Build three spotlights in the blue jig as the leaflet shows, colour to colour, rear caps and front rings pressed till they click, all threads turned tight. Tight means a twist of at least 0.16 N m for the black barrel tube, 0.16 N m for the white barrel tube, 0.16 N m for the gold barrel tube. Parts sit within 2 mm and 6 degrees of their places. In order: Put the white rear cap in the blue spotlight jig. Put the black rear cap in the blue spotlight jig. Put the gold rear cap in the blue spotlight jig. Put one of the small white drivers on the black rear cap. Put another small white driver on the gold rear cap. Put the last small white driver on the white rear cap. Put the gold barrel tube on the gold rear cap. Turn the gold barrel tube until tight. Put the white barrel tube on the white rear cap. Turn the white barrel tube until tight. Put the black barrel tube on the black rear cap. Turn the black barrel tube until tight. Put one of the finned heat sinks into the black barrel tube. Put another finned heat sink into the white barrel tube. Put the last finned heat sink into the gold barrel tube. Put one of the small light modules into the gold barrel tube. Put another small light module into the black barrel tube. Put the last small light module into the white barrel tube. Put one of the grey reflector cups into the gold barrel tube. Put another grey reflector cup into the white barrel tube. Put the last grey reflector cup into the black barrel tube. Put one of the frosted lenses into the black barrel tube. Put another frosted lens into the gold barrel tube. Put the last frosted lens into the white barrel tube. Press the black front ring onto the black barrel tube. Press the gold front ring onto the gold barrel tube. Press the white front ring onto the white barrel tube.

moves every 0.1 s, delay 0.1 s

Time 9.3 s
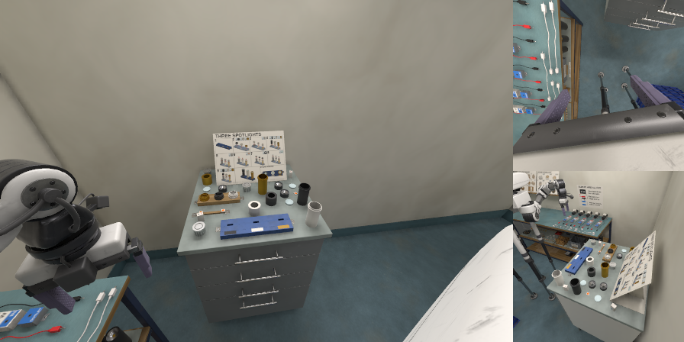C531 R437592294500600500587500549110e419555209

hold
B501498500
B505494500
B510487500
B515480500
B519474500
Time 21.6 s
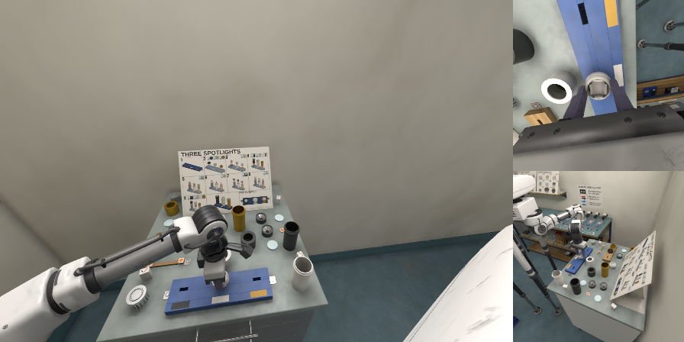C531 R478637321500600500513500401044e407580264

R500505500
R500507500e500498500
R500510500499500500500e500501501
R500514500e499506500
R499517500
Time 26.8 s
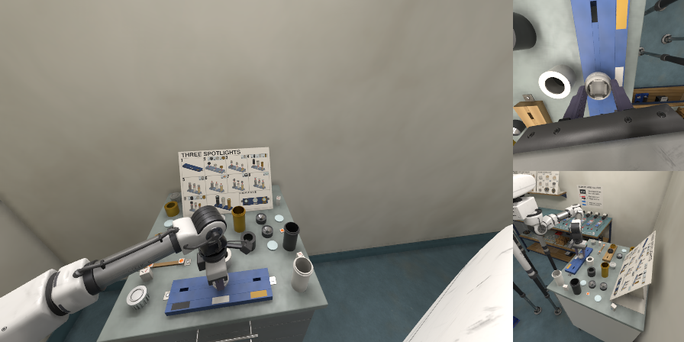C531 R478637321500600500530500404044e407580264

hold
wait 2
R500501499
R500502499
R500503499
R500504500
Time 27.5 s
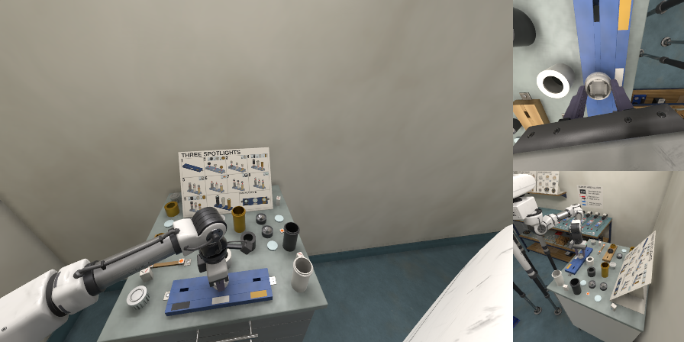C531 R478637321500600500532500405044e407580264

R500505500
R500505500
R500505500
hold
R500501500
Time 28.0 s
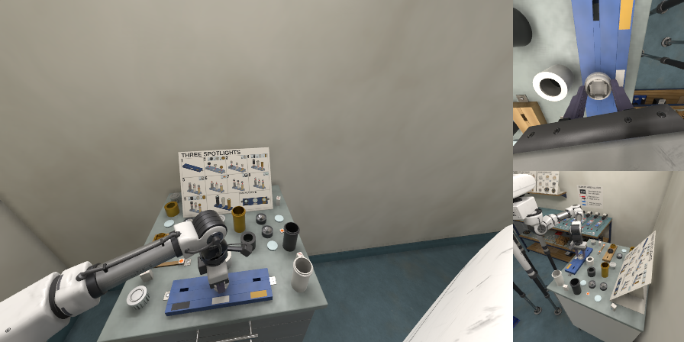C531 R478640321500600500532500405044e407582264

hold
hold
R500503500
R500506500
R500507500
R500507500
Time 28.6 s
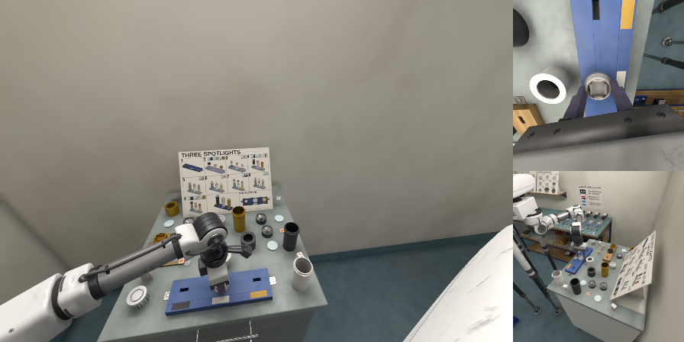C531 R478642321500600500532500405044e407582264

R500509500
R500512500
hold
hold
R499506500
R500501500
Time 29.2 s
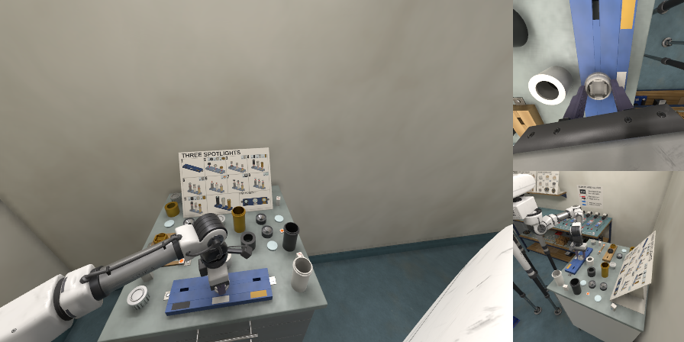C530 R478642321501600500532500405044e406583265

R500499500
hold
hold
R500499500500501500515
hold
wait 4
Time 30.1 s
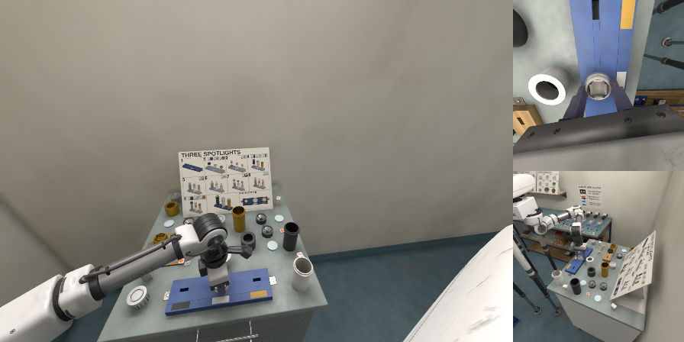C531 R478642321500600500532500405044e407583264

hold
hold
hold
hold
R500489500e501489500
R498478502e502485501
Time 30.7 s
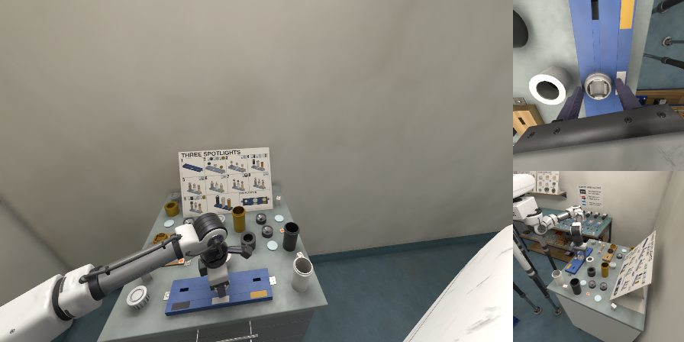C531 R478641321500600500531500405059e407581264

R488477511
R476484521500502500500
R467492528499504500500
R463497532500504500500
R462499534500505500500e501501504
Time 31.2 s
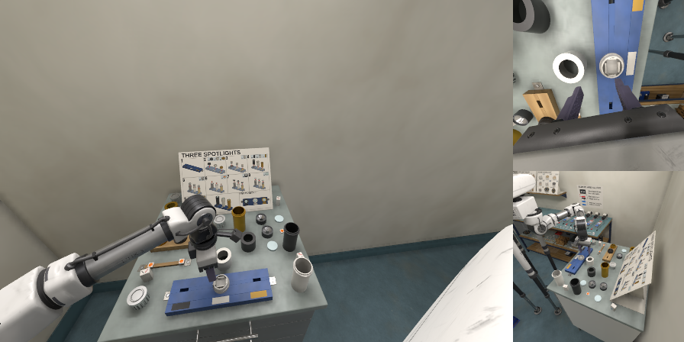C531 R469633329500600500528500404059e407579263

R462499534500505500500e501497505
R462499534500506501500
R462499533501506501500
R463499533501505500500
R465499532501504500500e504499515
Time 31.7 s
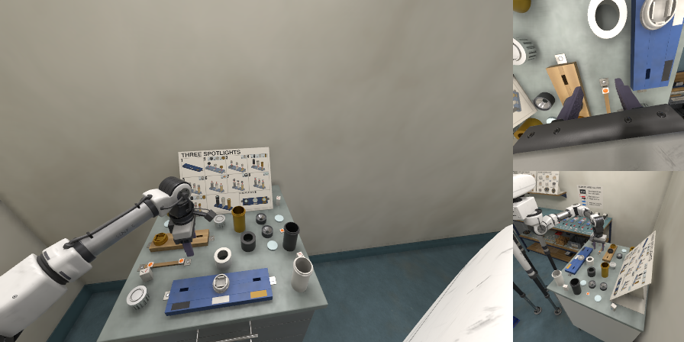C531 R448632347500600499518499402059e407579267

R469501529501504501500
R473503524501503501500
R481508517
R488511511500501501500
R494508506
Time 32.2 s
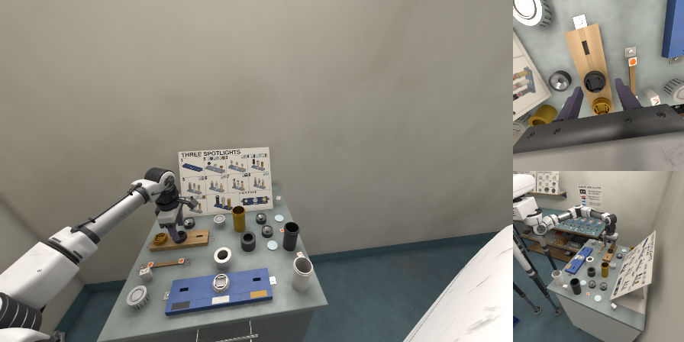C531 R432633362501600500512500401059e409581274

hold
hold
hold
R500510500500499500500
R501518501
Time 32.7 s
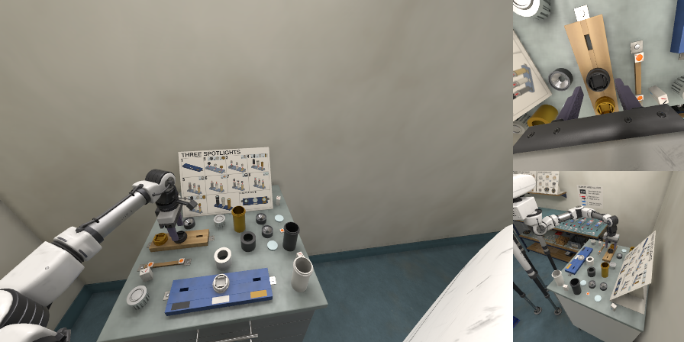C531 R431637363500600500512500401059e410583276

R501517500500499500500e499507499
R500509500e498501499
R500504500
hold
hold
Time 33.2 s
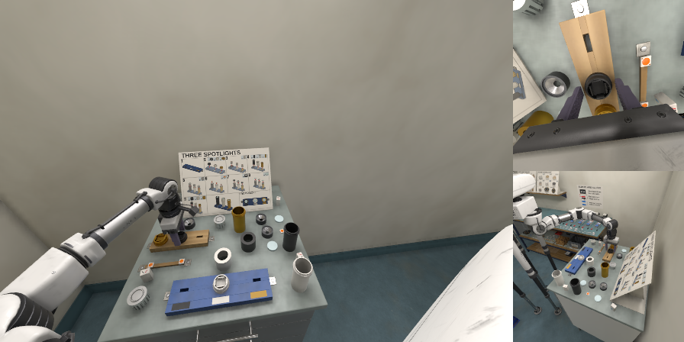C531 R431643363500600500513500401059e410585276

hold
R500499500500500500460
R500500500500500500460
R500500500500500500460
R500500500500500500460
R500500500500500500490
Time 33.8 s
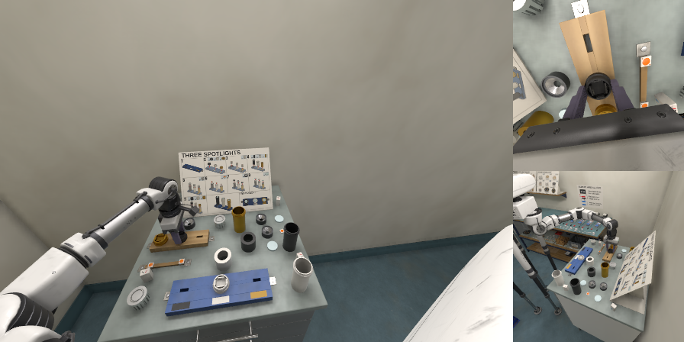C531 R431643363500600500513500401044e410585276

R500500500500500500490
R500500500500500500490
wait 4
R500488500
R501475498
R505469488
R510472476e495485481
R515482464e493490472
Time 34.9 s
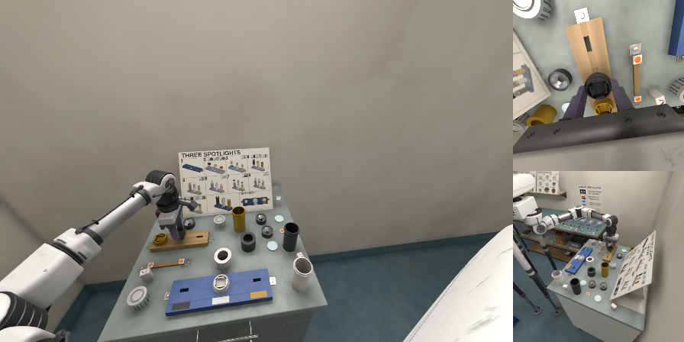C531 R433632360500600500513500401044e408580271

R519492456e492494464
R521498452500500499500e493500462
R521500451e495502463
R521500451e497501464
R521501453499501499500e498501464
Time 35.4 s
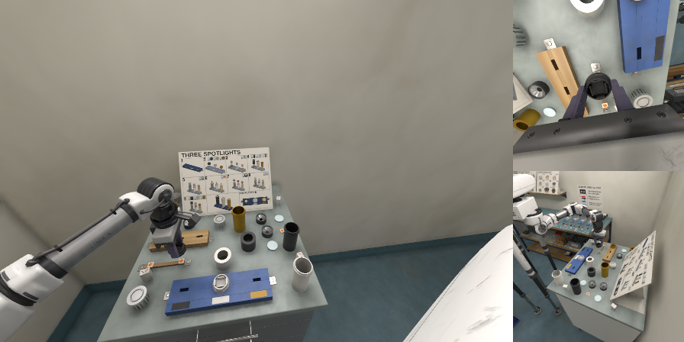C531 R442629338500600501513501401044e405578255

R518506459e500503470
R514512467
R509516479
R504518490
R502512497
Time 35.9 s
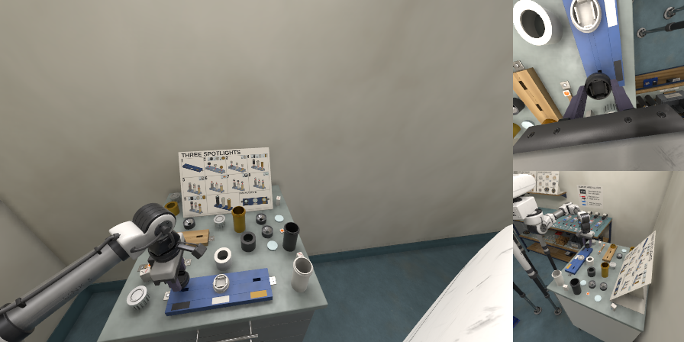C531 R450633318500600500512500401044e405581240

hold
hold
hold
R500502500
R500504501500500501500
hold
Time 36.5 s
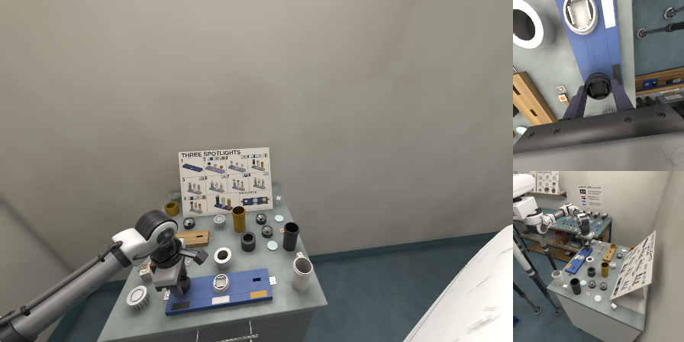C531 R451636318501600500512500401044e405583239

hold
hold
R500502500
R500505500
R500506500
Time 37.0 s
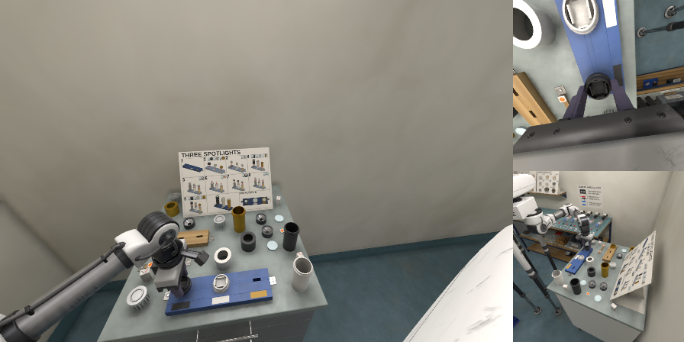C531 R451638318500600500512500401044e405584240

R500507500
R500507500
R500508500
R500508500
R500508500
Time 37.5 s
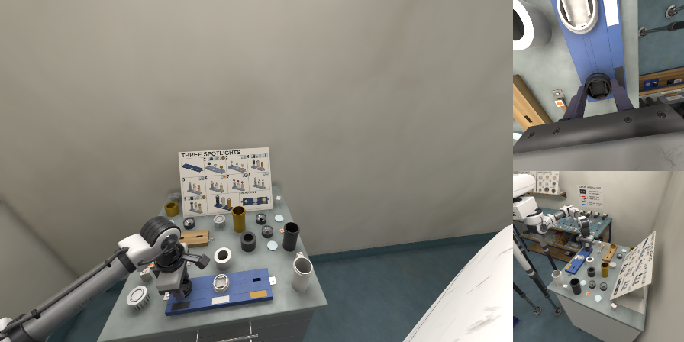C531 R451642318500600500512500401044e405585240

R500509500
R500512500
hold
hold
R500505500
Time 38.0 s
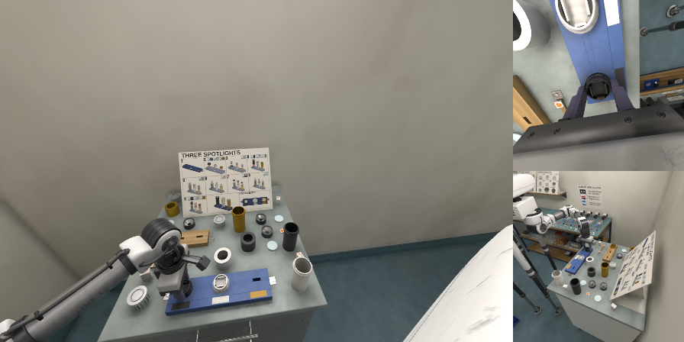C530 R451642318500600501512501401044e405587240

R500499500e500496500
R500498500
hold
hold
R500500500
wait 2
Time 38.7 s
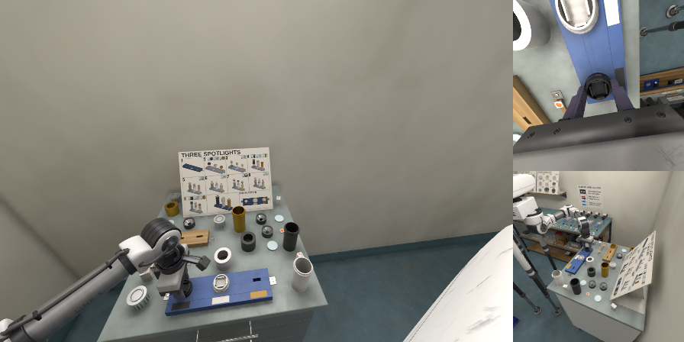C531 R451642318500600500512500401044e405586240

hold
R500500500500500500515
hold
hold
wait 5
R500487501
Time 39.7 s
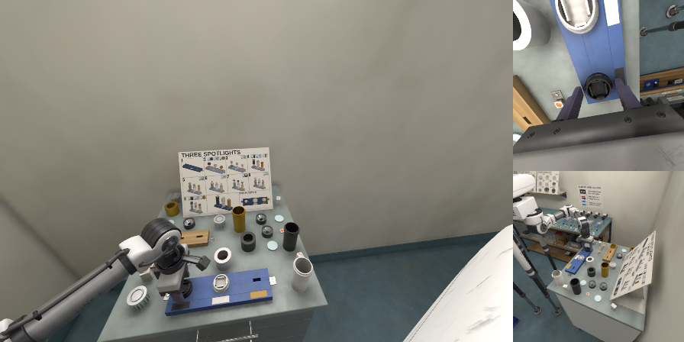C531 R451642318500600500512500401059e405586240

R497475504500500499500
R487477515
R475485528
R468493537e500493523
R465497539e500496524
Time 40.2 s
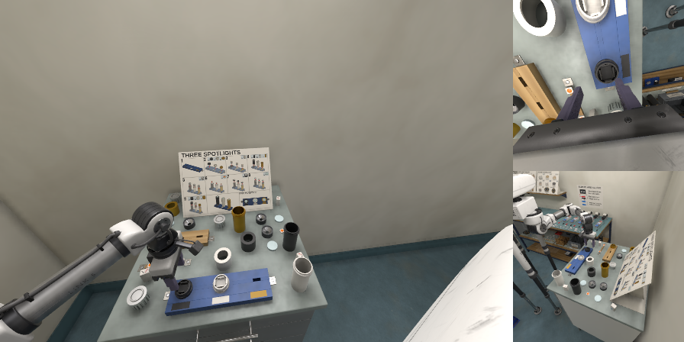C530 R445633324501600500512500401059e405582244

R464498540e501497526
R464499540
R465500540
R465499539
R469501535e505498528
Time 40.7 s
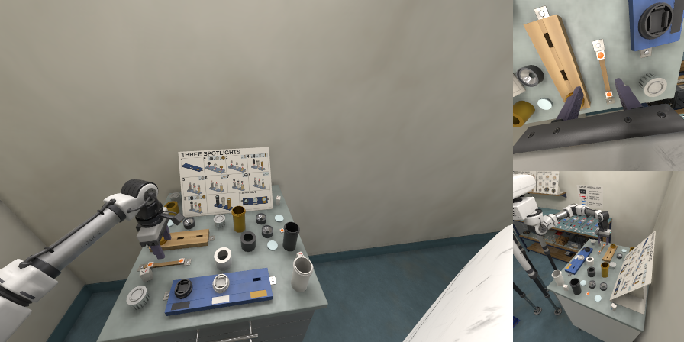C531 R426632346501600500512500401059e406581258

R473503530e505498524
R480507522e504502517
R488512514e503504512
R494509506
R498502502
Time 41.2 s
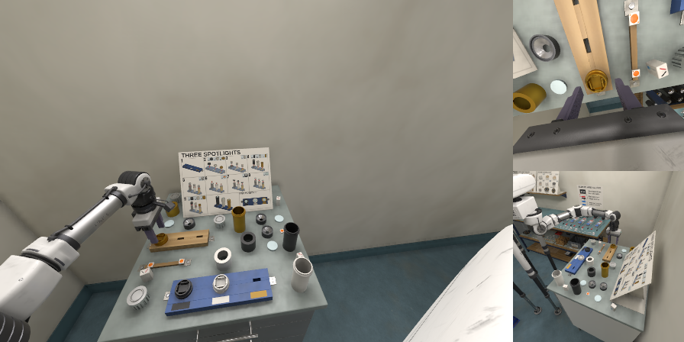C531 R414635360501600500512499401059e408582270

hold
hold
R500511501
R500520501
R500517500500499501500
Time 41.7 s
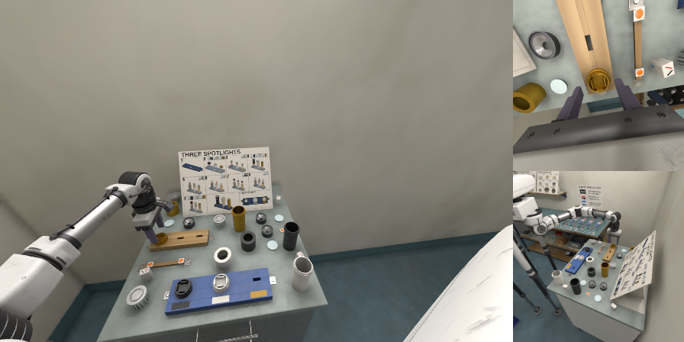C531 R413637361500600500512500401059e408582271

R500509500
R500504500500500500500
hold
hold
hold
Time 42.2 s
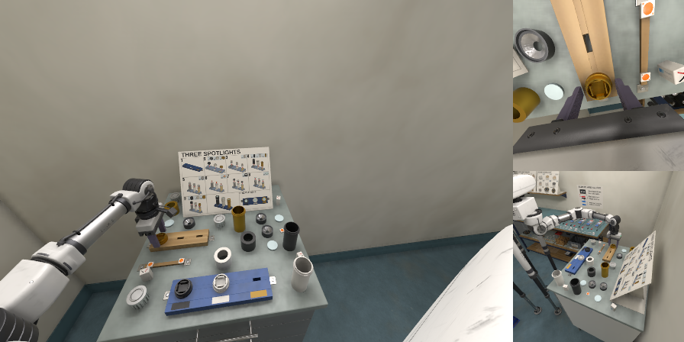C531 R413642361500600500513500401059e408585271

R500500500500500500460
R500500500500500500460
R500500500500500500460
hold
R500500500500500500460
R500500500500500500490
R500500500500500500490
R500500500500500500490
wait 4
R500487500
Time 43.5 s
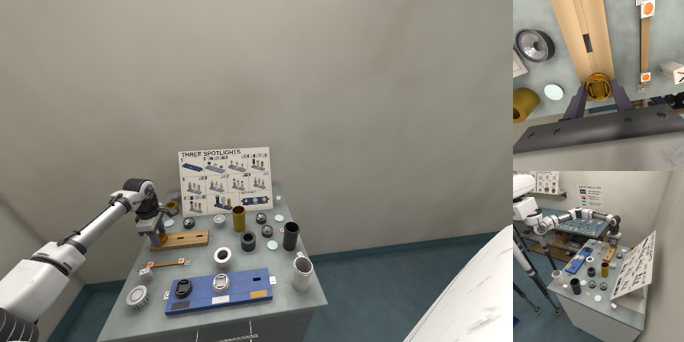C531 R413642361500600500513500401044e408585271

R502474499
R513469495e500482497
R527471490
R539481485
R547492482
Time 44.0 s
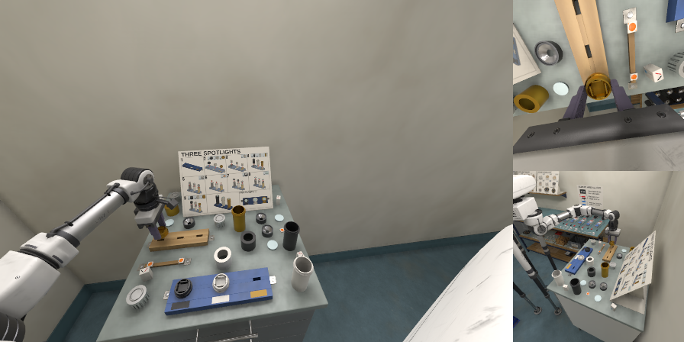C531 R419629359500600500513500401044e408578269

R550497481e498498493
R551498480e499496496
R552499480e500497500
R552499481e501498504
R552498481e502497508
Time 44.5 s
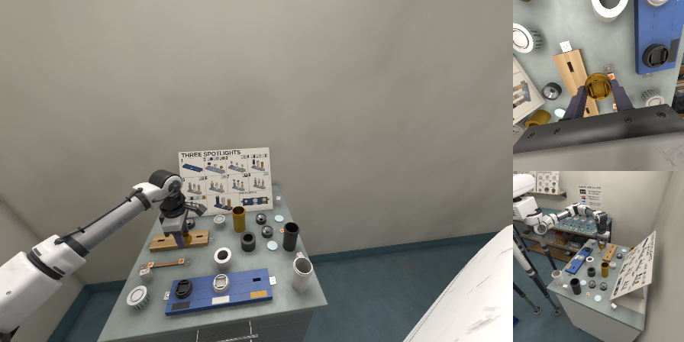C531 R446628348499600500513500401044e407578267

R552498481e504496513
R552498481e505495516
R552498480e506495519
R552498481500501499500e508495523
R552499481e511493527
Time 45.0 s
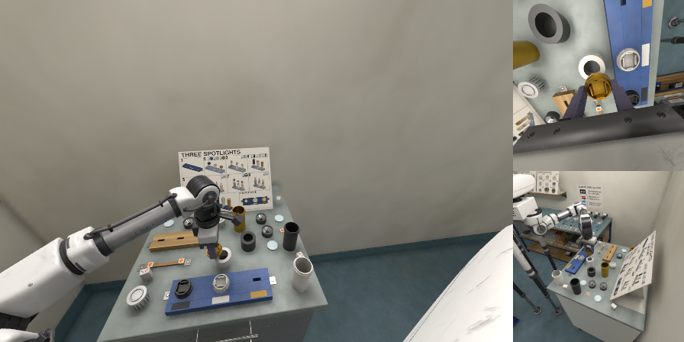C531 R477626336499600500513500401044e411574277

R552500481
R550503481
R542510484
R533517488
R520520493
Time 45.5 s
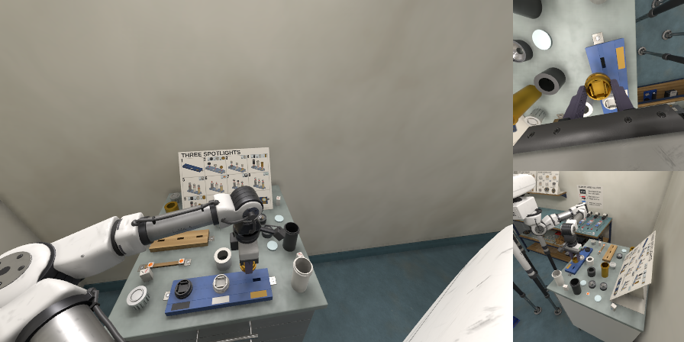C531 R500628327500600500512500401044e417572290

R509520496500500500500e504505508
R502512499
hold
R500500500
hold
hold
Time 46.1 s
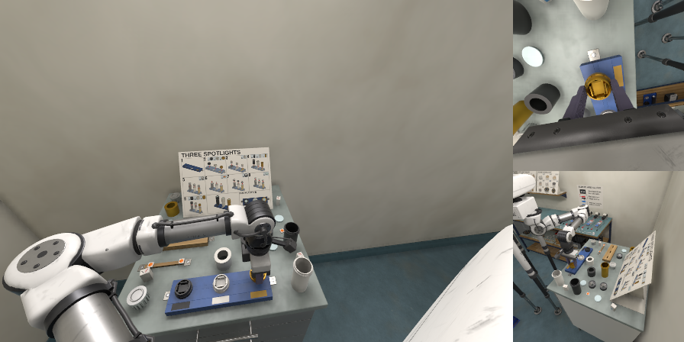C531 R506636325500600500512500401044e420574295

R499501499
R497502499
R497502499
R499502500
hold
hold
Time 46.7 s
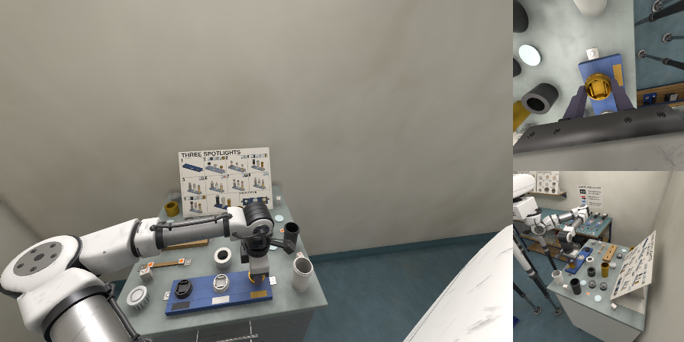C531 R505637324500600500512500401044e419575295

hold
R500502499500499500500
R499505499
R499507500
R500507500
R500507500
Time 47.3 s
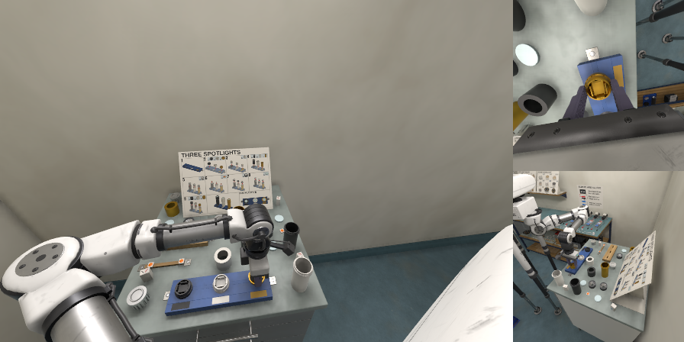C531 R505639324500600500513500401044e419577295

R500508500
R500508500
R500508500
R500509500
R500512500
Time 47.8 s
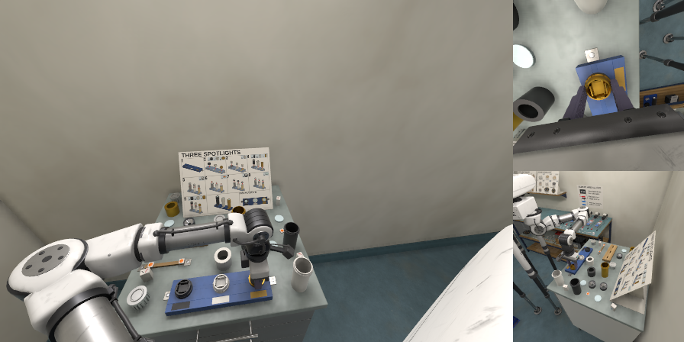C530 R505642324500600500513500401044e419578295

R499511500
R499510500
R499505500
R499500500
R499499500
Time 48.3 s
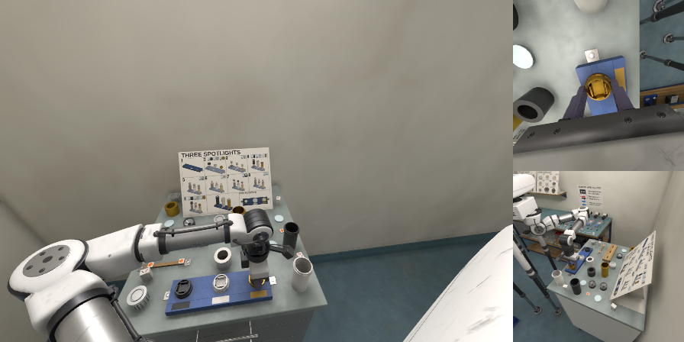C530 R505642324500600500513500401044e419578295

hold
hold
R499499500500500500515
hold
hold
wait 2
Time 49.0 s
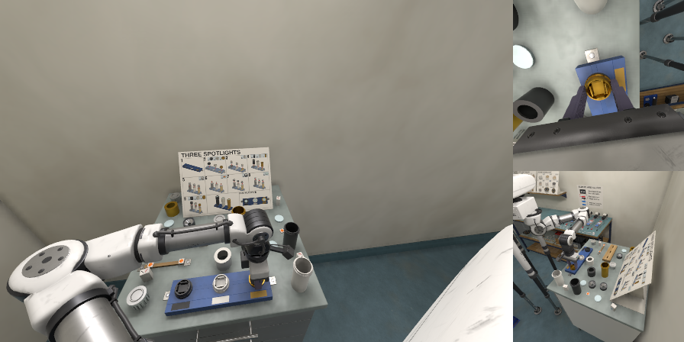C531 R505642324500600500513500401058e419578295

hold
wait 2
R500488500
R497477500e499485495
R482478501500499500500
R465485501500498500500
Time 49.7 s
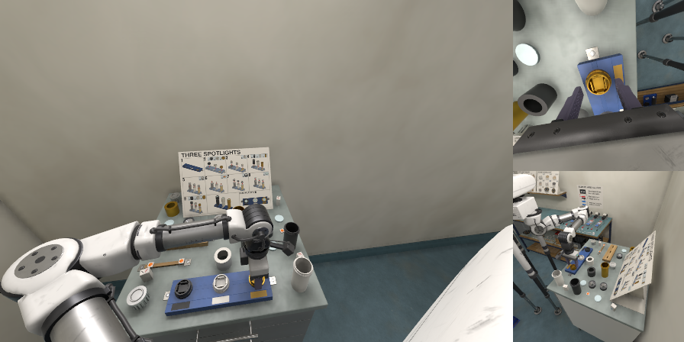C531 R504637324500600500513500401059e419575294

R454492502500497500500
R449497502500496500500
R448499502499495500500e484504453
R447499502500494501500e488502455
R447499502500494501500e491503458
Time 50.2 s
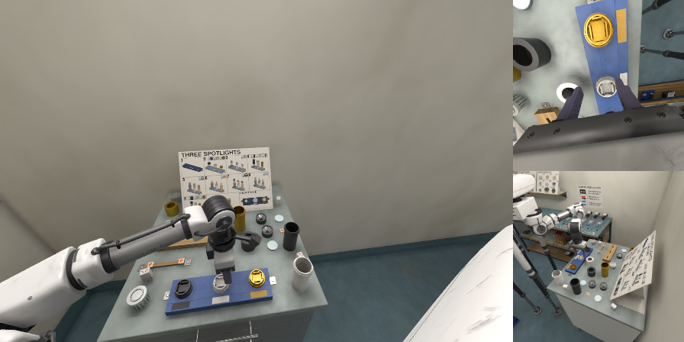C531 R480632325501600500519500402059e408576270

R448499502500494500500e494503461
R448499502500495500500e496501464
R448499502500495501500
R448499502500494501500
R448499502500494500500
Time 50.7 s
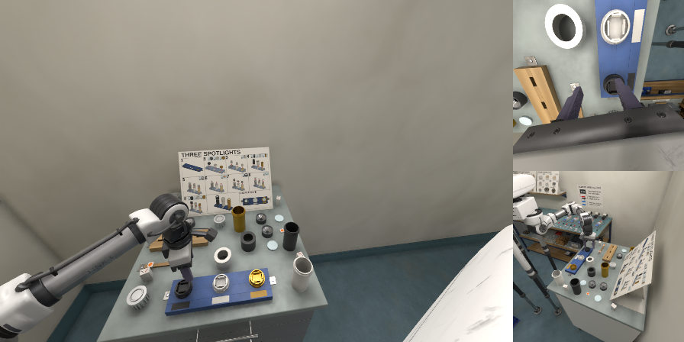C531 R449632327500600500531500405059e405578247

R449499502500495500500e500501481
R451499503500496501500e501497488
R456501502500497501500e501498492
R463503502500497500500
R473507501
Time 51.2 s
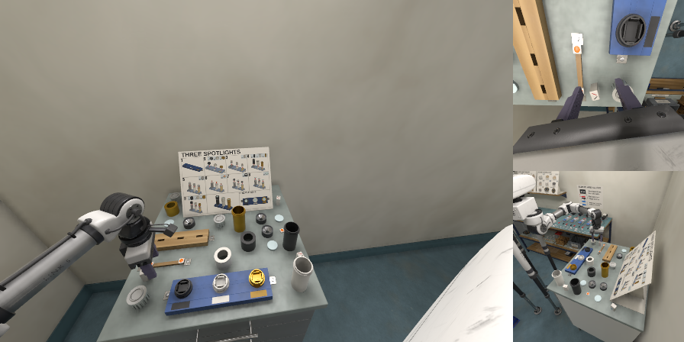C531 R425631328500600500538500407059e405578240

R483511501500499501500
R492507501
R498502500
hold
hold
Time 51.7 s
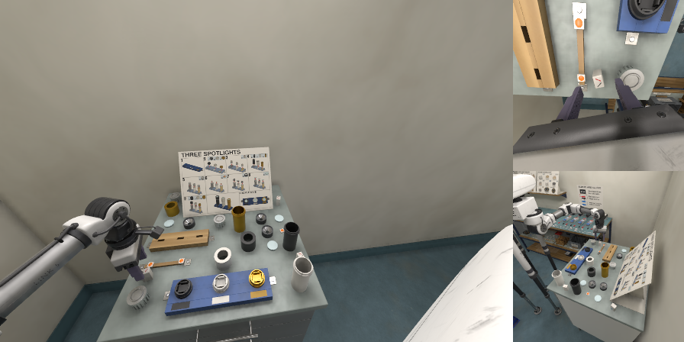C531 R416635329500600500540500408059e405581239

R500500500500500500474
hold
hold
hold
hold
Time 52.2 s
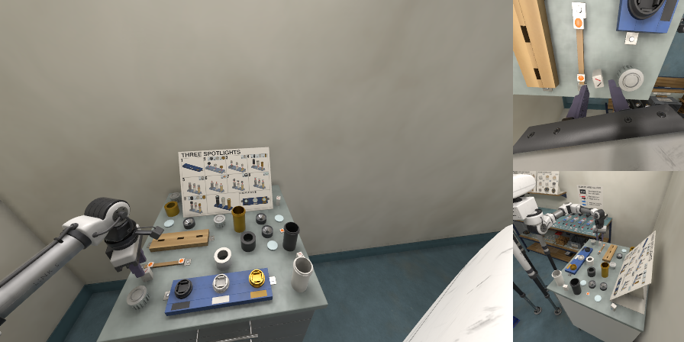C531 R416635329500600500540500408033e405581239

hold
R500501500
R501508500
R501516501500499500500
R500520501
R500519500500499500500
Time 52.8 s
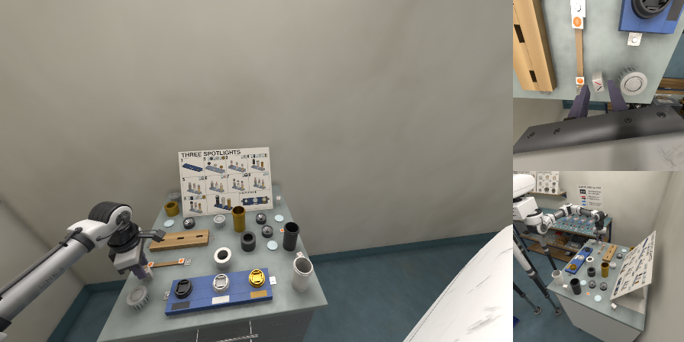C531 R417639329500600500540500409033e405583239

R500514500
R501509500
hold
R500501500
hold
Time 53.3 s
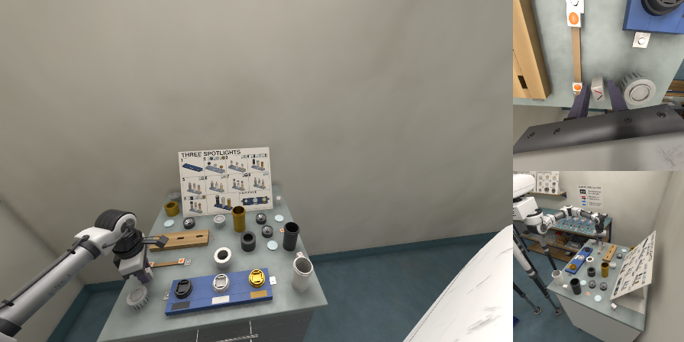C531 R417645329500600500541500409033e405586239

hold
R500500500500500500467
hold
hold
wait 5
R500487500
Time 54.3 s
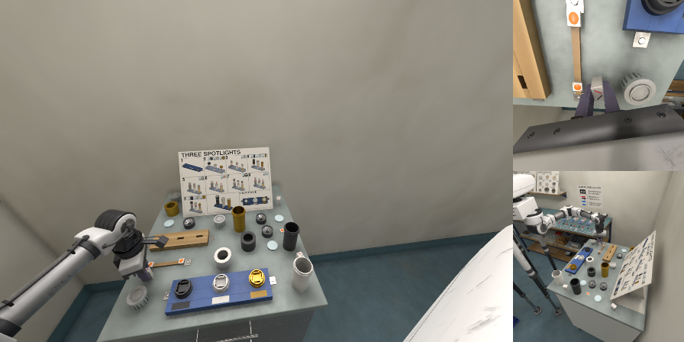C531 R417645329500600500541500409018e405587239

R501474500500498500500e500484498
R506467498500491500500e501478499
R512466496500482500500
R516476495500472500500
R517488494500465500500
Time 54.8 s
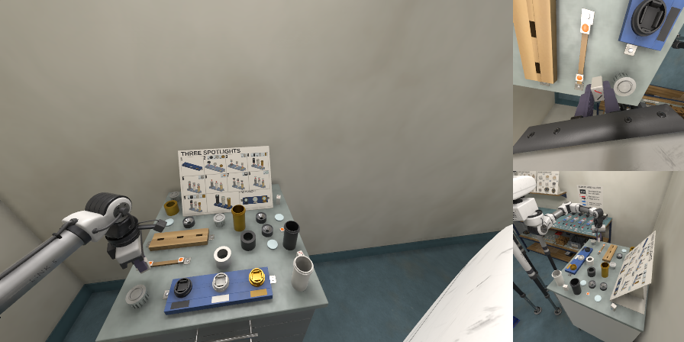C531 R421628328499600500563501423018e406576239

R516497494500462499500e500493496
R515499495500462499500e501490498
R514500496500462500500
R513500495500462500500
R513498496500462500500
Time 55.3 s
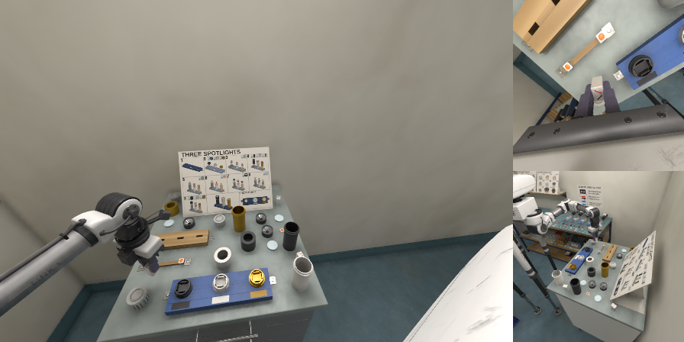C531 R429628325499600500597500476018e406574238

R513499496500462500500e501491499
R513500496500462500500e501490498
R512500496500462500500e501490497
R512500496501462499500e502491498
R513499496500462499500e502490499
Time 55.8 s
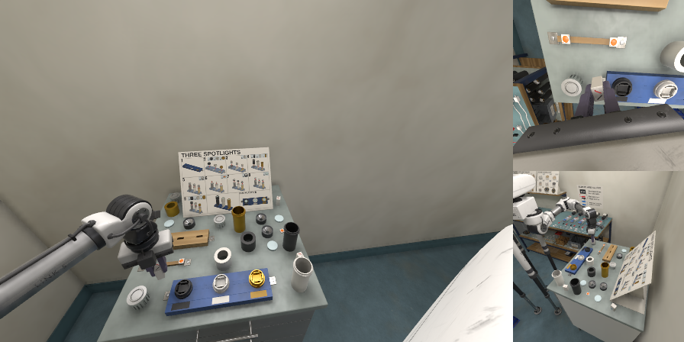C531 R436629323500600500589500546018e407570237

R513499496500462500500
R514499496500462500500
R514499495500462500500
R515500495500462500500e503486500
R517501494500462500500e504485502
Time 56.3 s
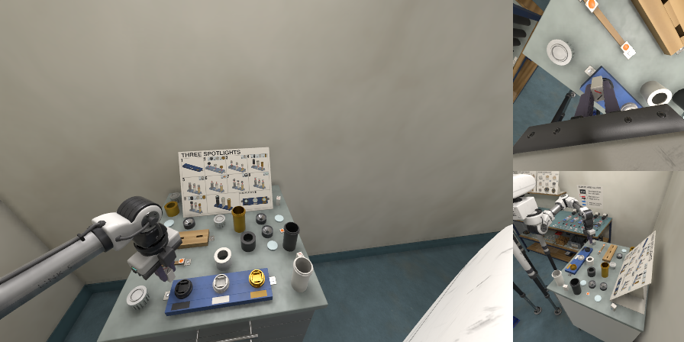C531 R443628320500600500536500593018e408565237

R518502494500464500500e503487501
R514509495501473500500
R509514497501484499500
R504510499
R501504500
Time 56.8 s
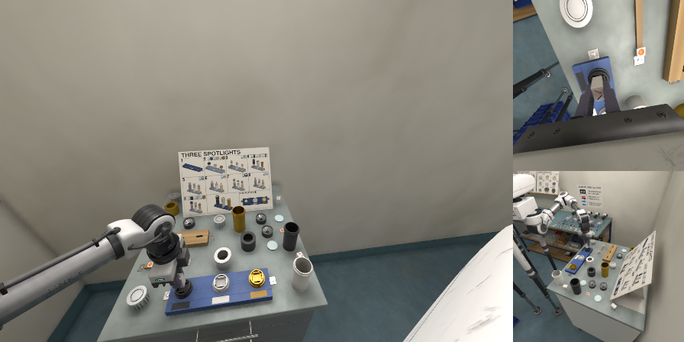C531 R450633317500600500488500599018e409560238

hold
hold
R501502500
R502504500500499501500
R502506500
R501506500
